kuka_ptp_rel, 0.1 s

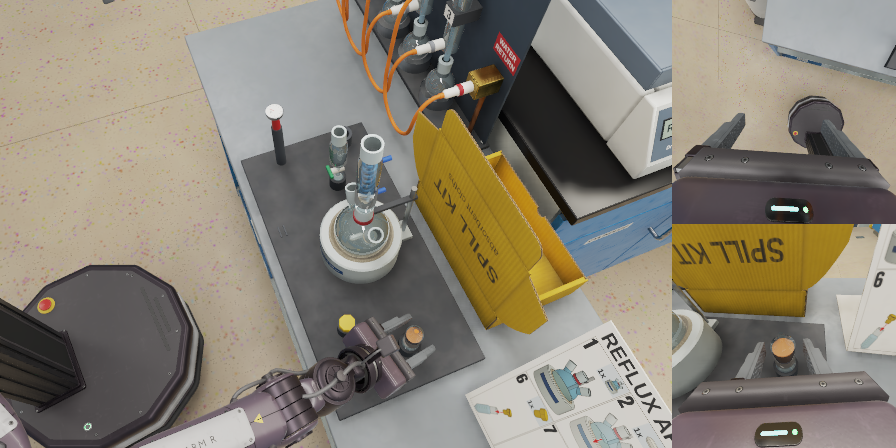R joints 41 72 -75 76 5 0 -97, 628 -493 75, 86 6 -50, 7 -100 0, 53. L joints -25 130 22 113 -67 29 135, 436 340 273, 0 0 -100, 0 -100 0, 110. Torso joints 722. Camera 390 -617 938, 24 39 -89, 87 -50 1

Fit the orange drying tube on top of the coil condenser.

R: PTP_REL {A1 -0.10, A2 -0.09, A3 -0.02, A4 -0.03, A5 0.32, A6 -0.07, A7 -0.14}
R: GRIP(13.3)
